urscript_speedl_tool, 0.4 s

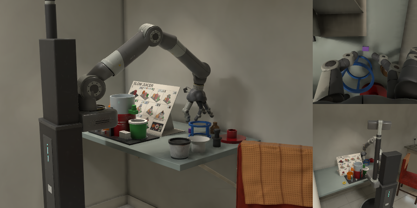R 201 487 2287, -16 98 15, 78 3 62, 40, tips 0 -33 176, 30 123 158, 0 30 178, -30 125 157. Base. Camera 1317, 0 17 98, 100 1 0

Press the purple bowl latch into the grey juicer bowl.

speedl(in_tool([0.010, 0.006, 0.043, -0.02, -0.07, -0.05]), a=5)
rq_move(189)
set_thumb([0.000, 0.000, 0.000])
set_index([0.000, 0.000, 0.000])
set_middle([0.000, 0.000, 0.000])
set_ring([0.000, 0.000, 0.000])
set_base([0.000, 0.000, 0.000])
